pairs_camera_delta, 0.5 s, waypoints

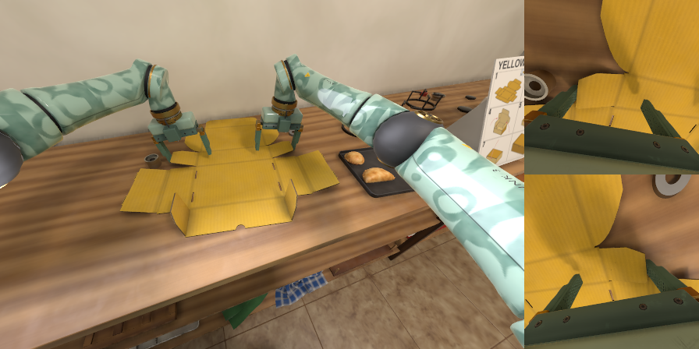R 44 -93 573, -11 72 69, 98 -2 19, 110. L -225 -63 542, 12 69 71, 98 -21 4, 110. Base. Camera 367, 0 -71 -70

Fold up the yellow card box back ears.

R: position x=-20 y=-35 z=-40 rotation rx=-2.8 ry=-12.5 rz=+12.5 grip=-17 | L: position x=+20 y=-40 z=-36 rotation rx=+2.6 ry=+12.5 rz=-12.5 grip=-17 | base forward=+0 left=+0 turn_left=+0.0
